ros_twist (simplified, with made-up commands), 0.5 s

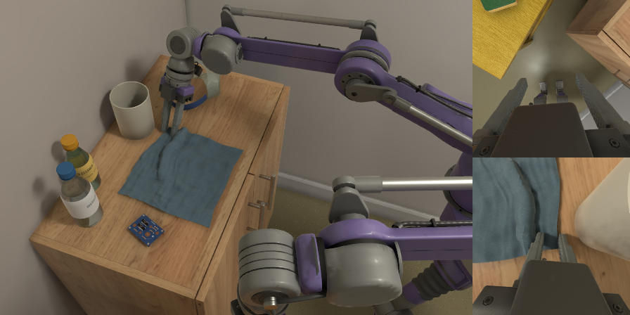R 542 -644 815, 34 23 -91, 51 -86 -2, 23. L 564 -45 975, 0 0 -100, 0 -100 0, 80. Camera 680 132 1686, -24 -56 -79, -92 38 1

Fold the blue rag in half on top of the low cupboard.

right_twist: {linear: {x: -0.006, y: 0.008, z: 0.004}, angular: {x: 0.00, y: 0.00, z: 0.00}}
right_gripper: {position: 0.006}
left_twist: {linear: {x: 0.000, y: 0.000, z: 0.000}, angular: {x: 0.00, y: 0.00, z: 0.00}}
left_gripper: {position: 0.080}
